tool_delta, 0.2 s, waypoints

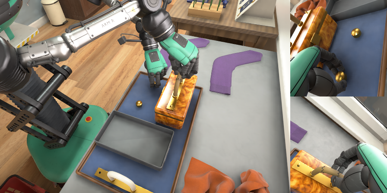R 100 366 391, 1 100 1, 92 0 -39, 9, tips 15 34 124, 24 58 125, 6 58 125, -10 40 60, -21 40 54. L 15 524 504, 1 100 0, -31 0 95, 17, tips 15 -32 124, 24 -63 125, 6 -64 125, -10 -40 62, -21 -39 56. Camera 1270, -2 78 63, 100 3 0

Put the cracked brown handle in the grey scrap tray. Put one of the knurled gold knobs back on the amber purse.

R500500495500500500491t502518493i498490496m499491496r500501497l500500498 L500500496500500500485t502485495i498510497m500509497r500500497l500500499
